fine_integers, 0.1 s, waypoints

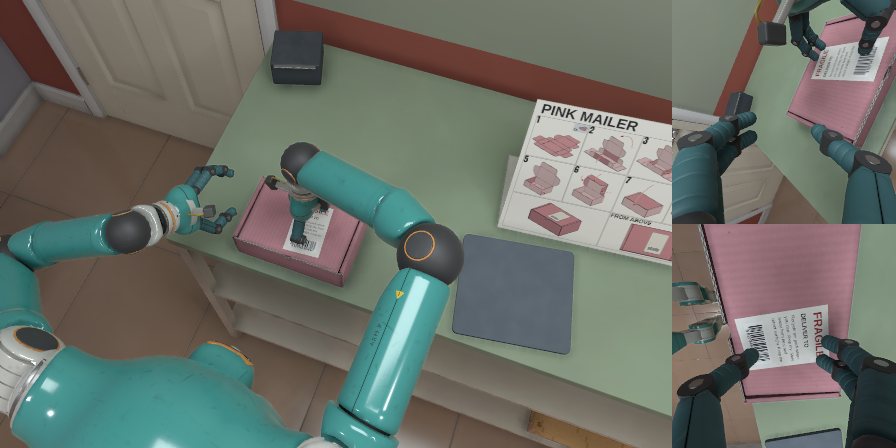R 510 -15 109, 1 1 -100, 100 -5 1, 66, tips 0 -37 145, 12 49 147, -12 44 147. L 482 141 189, 76 -30 -57, -65 -34 -68, 60, tips 0 39 146, 12 -38 147, -12 -38 147. Base. Camera 13 -275 1232, 41 17 -90, 34 -94 -2
51040,-1536,10889,22698,21696,260,6570,0,-3655,14529,1152,4855,14680,-1151,4394,14657,48246,14111,18851,-19928,16098,-12730,5970,0,3891,14569,1152,-3800,14691,-1152,-3778,14680,0,0,0

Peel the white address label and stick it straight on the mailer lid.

51510,-5212,14680,23256,22746,1993,7109,0,-4498,14511,1152,4391,14656,-1152,4338,14666,48096,14060,18885,-19958,16136,-12696,5980,0,3831,14563,1151,-3783,14663,-1151,-3780,14653,21,13,1
